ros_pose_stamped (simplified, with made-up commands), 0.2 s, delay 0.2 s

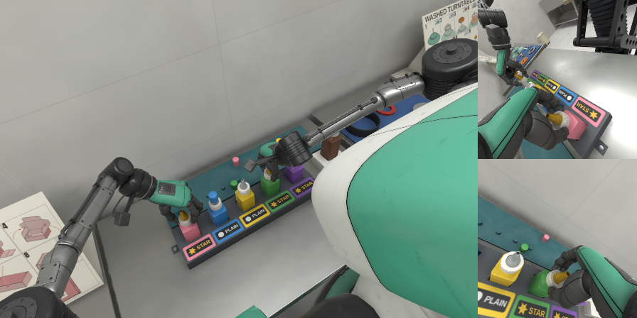R 480 -94 121, 0 0 -100, 99 -17 0, 27, tips 14 27 124, 24 69 125, 6 69 125, -10 42 56, -22 42 51. L 483 178 122, 0 0 -100, 41 91 0, 27, tips 17 -26 124, 24 -68 125, 6 -68 125, -10 -43 56, -22 -42 51. Base. Camera 45 194 776, 61 -27 -74, -50 -86 -10
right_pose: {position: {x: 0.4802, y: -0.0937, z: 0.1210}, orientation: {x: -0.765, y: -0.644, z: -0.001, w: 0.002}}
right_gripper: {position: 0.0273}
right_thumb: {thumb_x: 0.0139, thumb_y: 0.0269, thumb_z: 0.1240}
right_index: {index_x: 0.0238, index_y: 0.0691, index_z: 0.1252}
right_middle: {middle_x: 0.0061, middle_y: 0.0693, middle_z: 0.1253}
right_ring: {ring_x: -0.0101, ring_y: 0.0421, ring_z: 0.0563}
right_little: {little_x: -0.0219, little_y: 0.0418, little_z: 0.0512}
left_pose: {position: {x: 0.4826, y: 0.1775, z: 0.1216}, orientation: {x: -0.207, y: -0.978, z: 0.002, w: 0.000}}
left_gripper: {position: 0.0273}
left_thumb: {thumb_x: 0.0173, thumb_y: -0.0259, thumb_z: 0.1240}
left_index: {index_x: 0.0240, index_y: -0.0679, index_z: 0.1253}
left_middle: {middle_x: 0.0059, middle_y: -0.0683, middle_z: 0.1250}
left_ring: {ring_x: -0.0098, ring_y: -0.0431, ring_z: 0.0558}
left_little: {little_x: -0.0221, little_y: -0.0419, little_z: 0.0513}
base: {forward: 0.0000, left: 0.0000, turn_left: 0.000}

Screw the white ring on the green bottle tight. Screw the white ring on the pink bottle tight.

right_pose: {position: {x: 0.4811, y: -0.0935, z: 0.1206}, orientation: {x: -0.963, y: -0.268, z: 0.002, w: 0.000}}
right_gripper: {position: 0.0116}
right_thumb: {thumb_x: 0.0182, thumb_y: 0.0427, thumb_z: 0.1199}
right_index: {index_x: 0.0225, index_y: 0.0609, index_z: 0.1233}
right_middle: {middle_x: 0.0058, middle_y: 0.0607, middle_z: 0.1220}
right_ring: {ring_x: -0.0101, ring_y: 0.0427, ring_z: 0.0557}
right_little: {little_x: -0.0214, little_y: 0.0414, little_z: 0.0515}
left_pose: {position: {x: 0.4829, y: 0.1774, z: 0.1219}, orientation: {x: -0.595, y: -0.804, z: 0.001, w: 0.002}}
left_gripper: {position: 0.0077}
left_thumb: {thumb_x: 0.0137, thumb_y: -0.0410, thumb_z: 0.1199}
left_index: {index_x: 0.0228, index_y: -0.0590, index_z: 0.1231}
left_middle: {middle_x: 0.0060, middle_y: -0.0618, middle_z: 0.1230}
left_ring: {ring_x: -0.0099, ring_y: -0.0425, ring_z: 0.0560}
left_little: {little_x: -0.0216, little_y: -0.0415, little_z: 0.0516}
